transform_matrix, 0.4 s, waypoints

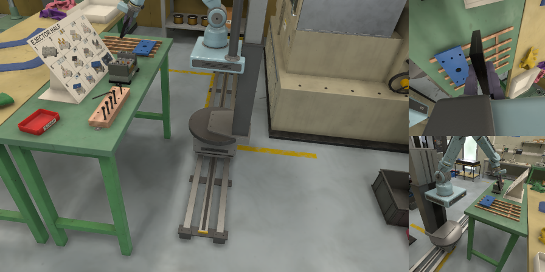R 514 245 1019, 41 -1 -91, 91 2 41, 15. Base. Camera -99 1825 1597, 8 -77 -63, -99 -14 4
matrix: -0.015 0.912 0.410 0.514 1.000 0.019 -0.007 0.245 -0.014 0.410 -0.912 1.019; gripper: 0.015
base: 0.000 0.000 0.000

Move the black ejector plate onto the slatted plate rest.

matrix: -0.017 0.987 0.162 0.561 1.000 0.020 -0.012 0.178 -0.015 0.162 -0.987 1.006; gripper: 0.000
